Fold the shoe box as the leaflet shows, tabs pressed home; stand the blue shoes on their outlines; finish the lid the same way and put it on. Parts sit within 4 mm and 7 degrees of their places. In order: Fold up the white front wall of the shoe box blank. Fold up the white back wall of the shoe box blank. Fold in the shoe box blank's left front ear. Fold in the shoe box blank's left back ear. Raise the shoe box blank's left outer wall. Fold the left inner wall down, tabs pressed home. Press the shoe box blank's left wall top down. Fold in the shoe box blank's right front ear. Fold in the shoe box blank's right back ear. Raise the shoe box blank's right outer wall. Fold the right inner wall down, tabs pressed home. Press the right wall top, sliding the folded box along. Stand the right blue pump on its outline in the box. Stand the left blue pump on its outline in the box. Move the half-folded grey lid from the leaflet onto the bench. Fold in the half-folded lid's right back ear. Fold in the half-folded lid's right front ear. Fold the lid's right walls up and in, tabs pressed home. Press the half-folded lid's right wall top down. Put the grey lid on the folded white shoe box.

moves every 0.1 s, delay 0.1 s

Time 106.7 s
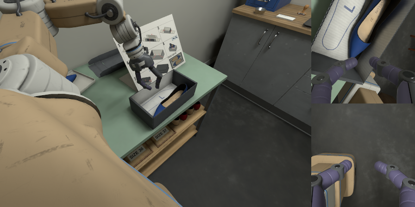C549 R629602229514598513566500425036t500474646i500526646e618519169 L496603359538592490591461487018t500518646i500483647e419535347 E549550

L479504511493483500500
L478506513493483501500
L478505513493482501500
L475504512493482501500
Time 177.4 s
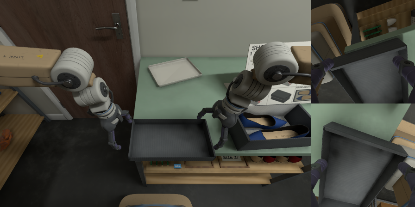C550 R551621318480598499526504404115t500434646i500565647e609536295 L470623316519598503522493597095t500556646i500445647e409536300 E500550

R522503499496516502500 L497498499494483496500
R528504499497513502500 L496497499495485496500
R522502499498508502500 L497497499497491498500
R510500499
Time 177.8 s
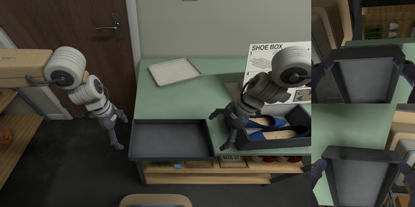C550 R561623318476597498504499400115t500434646i500565647e617538289 L469623316524597500498500600095t500556646i500445647e405538299 E500550

L499499499500499500500
L499499499
hold
hold
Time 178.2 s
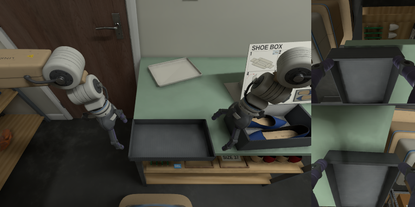C550 R562623318476597498503499400115t500434646i500565647e619538288 L469622316524597500497501600095t500556646i500445647e404538299 E500550

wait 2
R498498499 L498499498
L497499498
hold
R499499499
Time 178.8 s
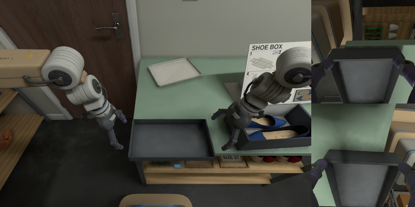C550 R562623318476597498503499400115t500434646i500565647e619538288 L469622315524597500497500600095t500556646i500445647e404538299 E500550

hold
L500499499
R500499498500501499500 L501501502500502500500
R500502498500502499500 L502505504
R500514499 L502516503499502500500
R498525499 L502526501
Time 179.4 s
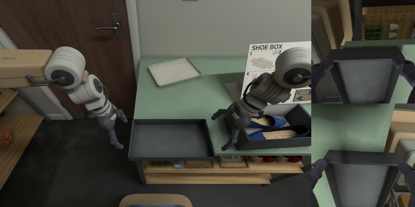C550 R562624318476597498502499400115t500434646i500565647e619538288 L469624317524597500499501600095t500556646i500445647e405539299 E500550

R495524499 L504525499
R492518499 L507518498
R489510498 L510509499
R489504499 L510504498
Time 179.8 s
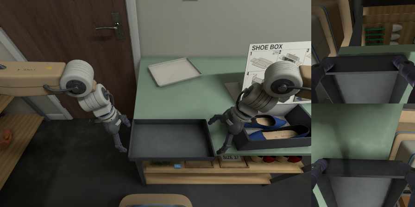C550 R560633318476597498502498400115t500434646i500565647e616544289 L471633317524597498500502600095t500556646i500445647e408545300 E500550

R492500499 L506500499
L504499499501500499500
hold
hold
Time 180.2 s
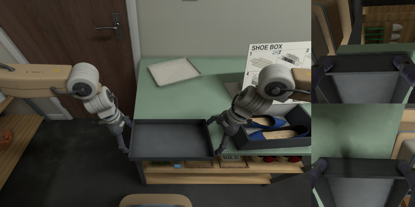C550 R558635318477597499501499400115t500434646i500565647e614545291 L473635317523597499499501600095t500556646i500444646e410546300 E500550

R495495499500500503500 L503496499500501497500
R496483499500500510500 L503483499500501490500
R496470499501499517500 L502470498500500483500
R495465499501499520500 L502465498501500479500
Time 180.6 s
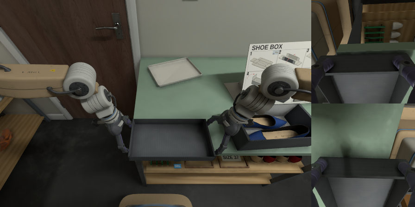C550 R558633318472596498501498400115t500434646i500565647e617545288 L473633317528596499499502600095t500556646i500444646e406546299 E500550

R493467499500499521500t500501500 L502467499500501479500i500500501
R492469501500500522500t500501500 L502469500499501478500
R490472502499500521500 L502472501499500478500
R486476503497499521500 L499476502498500478500
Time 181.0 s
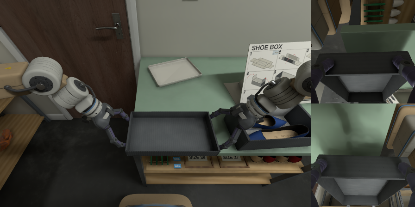C550 R558620318447585499501499400116t500434646i500566646e628543278 L471620317553585499499502600095t500556646i500444647e389546290 E500550

R482480503496500521500 L496479503496500479500t500500499
R481482503495500521500 L493481503495499479500
R482482503494500521500t500500501 L493482503495499479500
R482482503494501520500i500499501 L492483503495498479500
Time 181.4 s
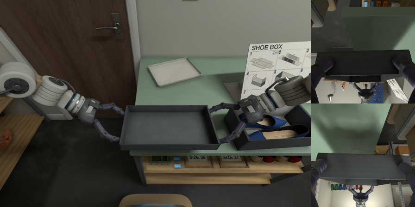C550 R555612320426567495501493400116t500434646i500566646e631546275 L467612318574567495499508600095t500556645i500444646e379549281 E500550

R483484503493502519500i500499501 L492483503494498480500t500501501
R485487503489502515500 L493487502490498485500
R486490502485501511500 L495490502486498489500
R487491502482501508500 L496492501483497491500i500501500
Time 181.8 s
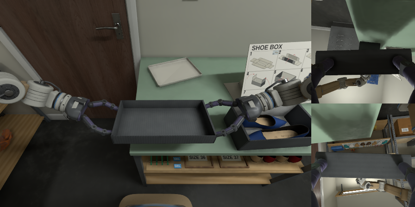C550 R551606322412546490501482402116t500434646i500566647e629550276 L462606320589545492499519598095t500556645i500444647e375552276 E500550

R487491502482502507500 L496492501483497491500t500501501
R487491501482503507500t500501500 L496492501482497491500t500501501
R487492501482503507500 L496492500482497492500
R489493501482503507500 L498494499482496493500i500500501
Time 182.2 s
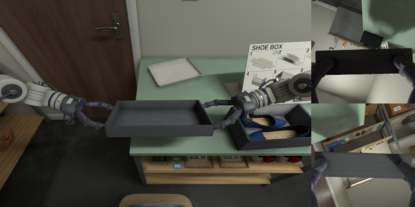C550 R547603323407534483501458409115t500434646i500565647e625553280 L459603321594531486499542591095t500557646i500445646e377555277 E500550

R491495500482503506500 L500496498482496493500
R493497499481504506500 L503498498482496494500t500499500
R494498498481504505500t500501501 L505499497482496494500
R495498498481504504500 L505500497481496494500i500500501
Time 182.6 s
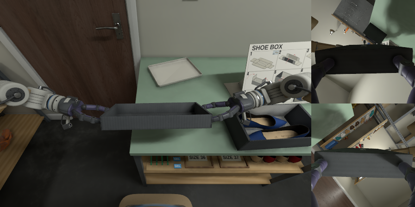C550 R545601324404521481501436423116t500434646i500566647e621557282 L457602321597518486499564577095t500557647i500445647e378559276 E500550

R495498497481504504500 L505500497481496495500
R495499497481504504500 L505499497481495495500
R495498497482505503500 L506498496481495495500
R495498497481505503500t500502500 L505499496481495496500
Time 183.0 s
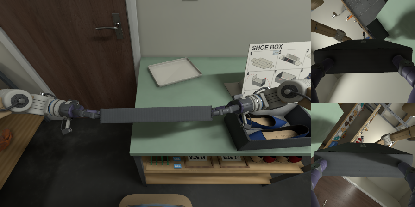C550 R545601324402511483501418443115t500434646i500565647e620562281 L457602321599508489500582557095t500556646i500444647e379565274 E500550

R495498497481505503500 L505499496481495496500i500501500
R495498498482505502500 L505499496481495497500
R495497497482505501500 L505498496482495497500
R495497497482506501500t500501500 L505498496481494497500
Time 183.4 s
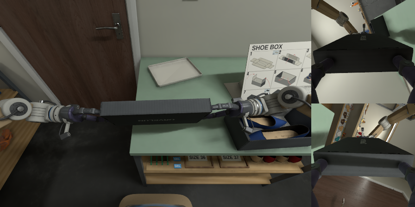C550 R545601324401505488499405467116t500434646i500566647e620567278 L457603320600500496501594533096t500556646i500444646e379571269 E500550

R495497497481506501500i500498501 L505498496481494498500t500499500
R495497497482505501500 L505498496481495498500
R495497498481505500500i500497501 L505498497481494498500
R495496498482506499500 L505497497481494499500t500499500i500502501
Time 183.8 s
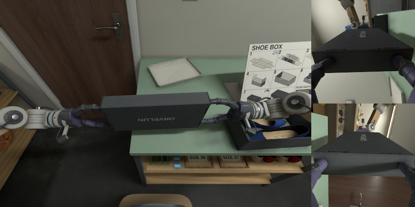C550 R545600324400502496498400494116t500434646i500567647e622573272 L457603320600497505503600506096t500556646i500444646e377576262 E500550

R495496498481506499500 L505497497481495499500
R495497498481506499500i500496501 L505497497481495500500
R495497499481506498500t500502501 L505497498481495500500i500503501
R495496498481506498500 L505497498481495500500
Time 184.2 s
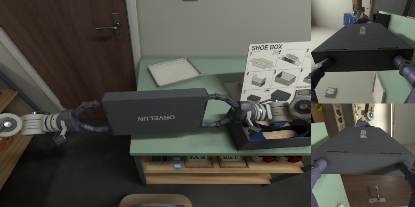C550 R545600324400504504496402521117t500433645i500566646e623577266 L457603320599498513505598480096t500556646i500443646e376579255 E500550

R495496498481505497500 L505497498481495501500
R495496499482505497500 L504497498481495501500i500503501
R494496499482505497500 L504497498481495501500
R494496499481505496500t500503502 L504496498480496502500
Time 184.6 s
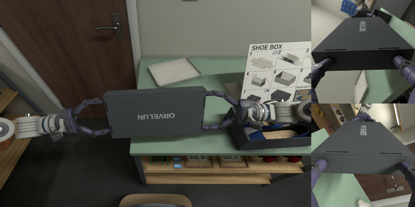C549 R545599324401511510495411546117t500433646i500566646e625579262 L456602320598504521506589454096t500557646i500444646e375581250 E500550

R495496500481505496500t500504502 L505496498480497502500i500503501
R495496501481504496500 L505497500481497502500
R494496501481503496500i500497501 L504497501481497501500
R494496502481503496500t500505501 L503497501481498501500t500498501
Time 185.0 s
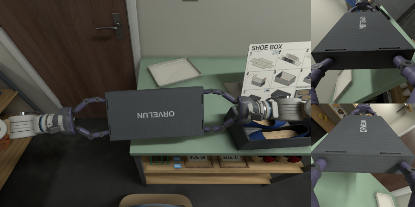C549 R545599325403520512494428569116t500432646i500565647e625578262 L456602320596513524508573432096t500557646i500444647e374580248 E500550

R494496502481503496500t500509500i500491500 L504496501481499502500i500503501
R494496502481503496500t500513500i500488500 L504496501480499502500
R494496502481503496500i500487500 L504496501480499502500
R494496503481503496500t500512501i500487501 L504497501480499502500
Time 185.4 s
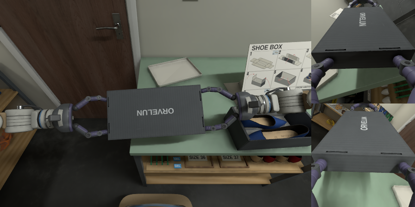C549 R544598326405530510493449586112t500434645i500563646e624576266 L456602321595521522509551415096t500556646i500444647e374578251 E500550

R494496504481503496500t500511501i500493501 L504498501481499502500t500498500
R494496504482503495500i500494501 L504498501481500502500i500504500
R494496504483502495500i500498500 L504498501482501502500
R495497502489502498500t500501501i500494500 L505498500489501501500
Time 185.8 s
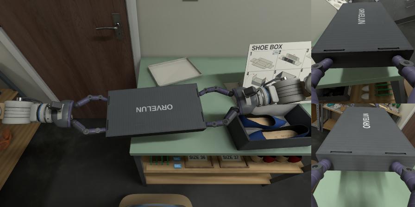C550 R544597328408539503492474596097t500440645i500554646e621573273 L455602322594529517509526404096t500555646i500442647e375577256 E500550

R495498500t500501501
Rt500503501i500494501 L505497497
Rt500506501 L505497498500500500500
hold
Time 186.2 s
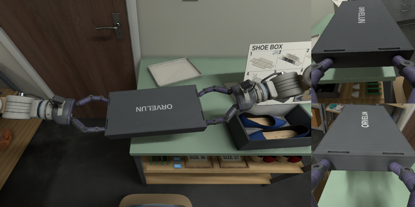C550 R543597328409541500493484598095t500439645i500550646e620571276 L455602322594532513509516402096t500555646i500443646e375576259 E500550

Lt500499500i500503501
hold
B500495500
L505497498 B500487500
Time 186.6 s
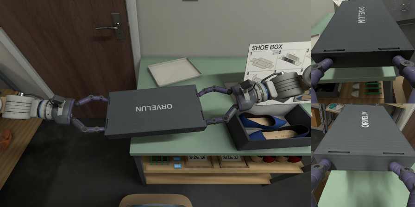C550 R543597328409541500493484599094t500440645i500550646e620571276 L455602322594532514509516402096t500555646i500443646e375576259 E500550

B500477500
B500469500
B500461500
B500453500
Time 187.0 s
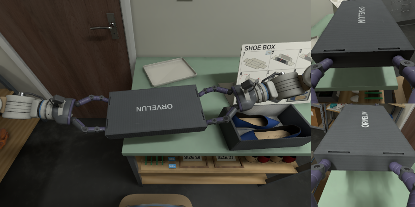C550 R544597328409541500493484599094t500440645i500550646e618571276 L456602322594532514509516402096t500555646i500443646e374576259 E500550

B500446500
B501441500
B501436499
B500433499
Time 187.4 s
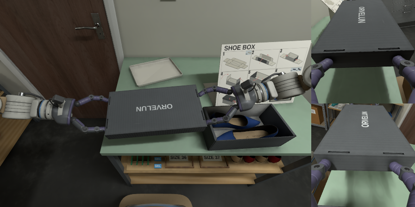C549 R544597329409541500493484599094t500440645i500550646e617571276 L455602322594532514509516402096t500555646i500443646e373576259 E500550

B500431500
B500427500
B500427500
B500428500
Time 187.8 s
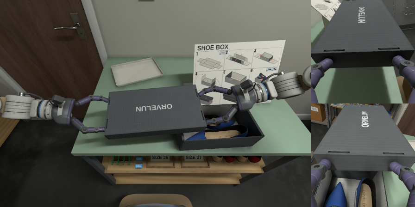C550 R543597328409541500493484599094t500440645i500550646e616571276 L455602322594532514509516402096t500555646i500443646e372576259 E500550

B500430500
B500434499
B501438499
B501442500
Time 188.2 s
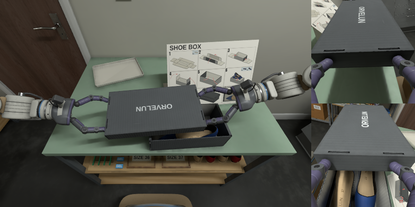C550 R543597328409541500493484599094t500440645i500550646e616571276 L455602322594532514509516402096t500555646i500443646e372576258 E500550

B500450500
B500456500
B500464500
B500471500
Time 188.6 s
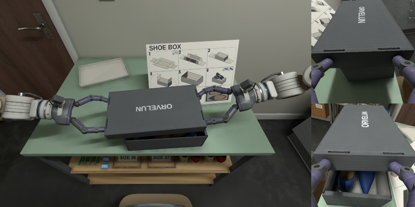C550 R543597328409541500493484599094t500440645i500550646e617571276 L455602322594532514509516402096t500555646i500443646e373576259 E500550

B500481500
B500490500
hold
hold
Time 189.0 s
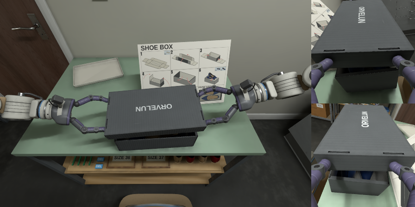C550 R543597328409541500493484599094t500440645i500550646e619571276 L455602322594532514509516402096t500555646i500443646e374576258 E500550

hold
hold
R497500498 L506499498
R497508496 L506505497500501500500
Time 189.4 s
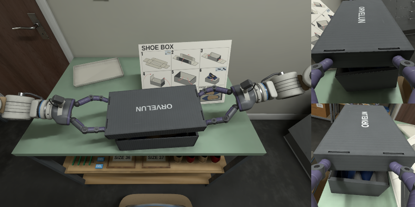C550 R543597328409541500493484599094t500440645i500550646e620571276 L455602322594532514509516402096t500555646i500443646e375576259 E500550

R497515494499501501500e502504494 L506512497
R496517494e504502494 L505514497499501500500
R496515496e502500497 L505513498
R496516499e498501501 L505514499499501501500
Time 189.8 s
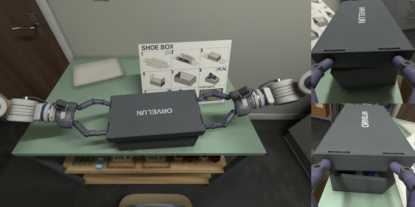C550 R544603327409541500494485599094t500440646i500551646e621572274 L455607322594533513508515401096t500556645i500443646e376577259 E500550

R497517501499500501500 L506514500499501501500
R500515505497500501500 L509510504497501501500
R502511508496500501500 L512507507496500501500i500504501
R501511507494500502500e489493516 L510505506494500501500
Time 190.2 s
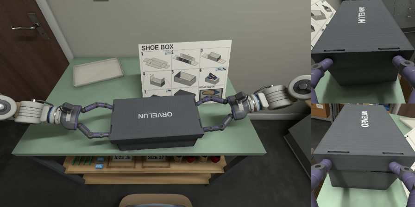C550 R545610329408540499494488599092t500441646i500550646e620572276 L456613323593535511508512401096t500555646i500443646e379578261 E500550

R498513504493500502500e488494515 L507505503493501501500
R496514502493501502500e487498514 L505505501493501502500
R496514501494500502500e486498513 L505506500493501502500
R495513499496500501500e490499509 L505509498
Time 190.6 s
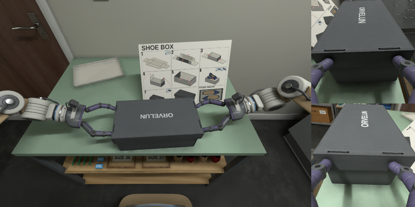C550 R546616331407537496494498600092t500441646i500549647e616570281 L457616325592538508508502400096t500556646i500443646e382578266 E500550

R494512497e493503504 L504511496
R494510496 L504510496t500498501
R495508497 L505508497
R496504498 L505504498
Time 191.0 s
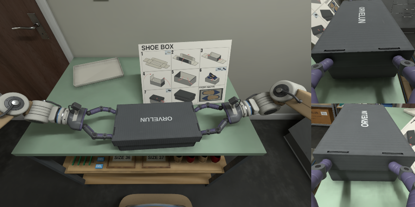C550 R545621330407537495494501600091t500441646i500549647e614570283 L457621325592538507507500400096t500556646i500443646e383579267 E500550

Li500505501
L505498499500500500500
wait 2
R495499500 L504498500
R496499501 L502497500
R506495501t500503501i500501501 L493494500t500500501i500501501
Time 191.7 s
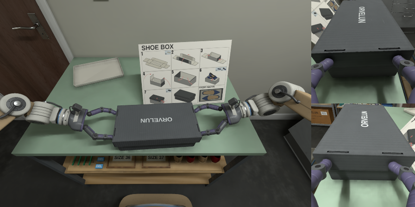C550 R545622330407537495494501600091t500441646i500549646e613570284 L457622325592539507507500400096t500556646i500444646e383579268 E500550

R517488499t500500501i500507500 L483488497t500505500i500496500
R521474493t500496500i500512500 L479474490t500509500i500491500
R519461484e530487478 L483461481t500508499
R513454475e534488470 L490455474
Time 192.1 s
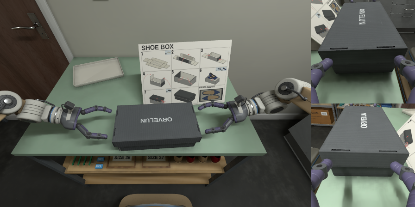C550 R551617330407537495495501600096t500442647i500554647e616567282 L451617323592538507507500400103t500560647i500441647e379576265 E500550

R508455473500500501500e529490470 L496456473
R503470481 L499470482
L500488493
hold
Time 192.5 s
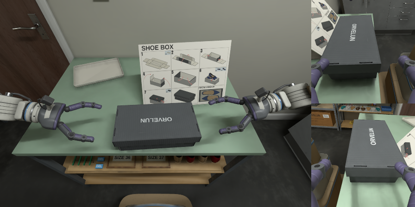C549 R555602322407537495495500600104t500440646i500560647e629563271 L448601315592539507508500400111t500565646i500437647e371572256 E500550

hold
hold
R500498497
hold
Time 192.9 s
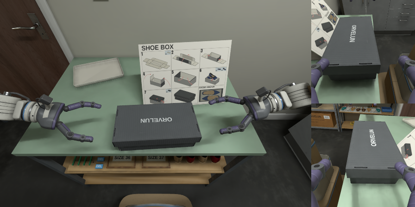C550 R555601322407536495495501600104t500440646i500560647e629563270 L449601314592538507507500400111t500565646i500437647e371571256 E500550

L501499498
hold
hold
L500498499
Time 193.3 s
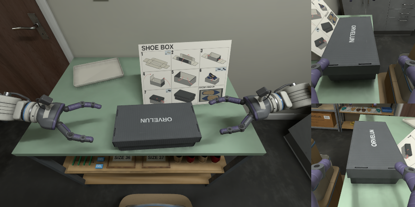C550 R555601322407536495495501600104t500440646i500560647e629563270 L449601314592538507507500400111t500565646i500437647e371572256 E500550

hold
hold
hold
hold
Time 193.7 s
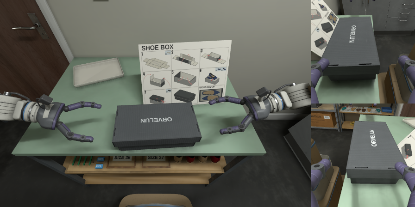C550 R555601322407536495495501600104t500440646i500560647e629563270 L449601314592538507507500400111t500565646i500437647e371571256 E500550

hold
hold
hold
hold
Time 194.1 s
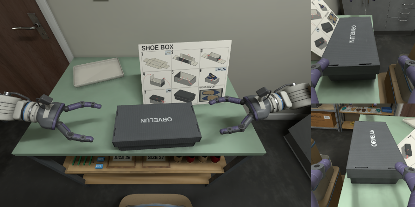C550 R555601322407536495495501600104t500440646i500560647e629563271 L449601314592538507507500400111t500565646i500437647e371571256 E500550

done
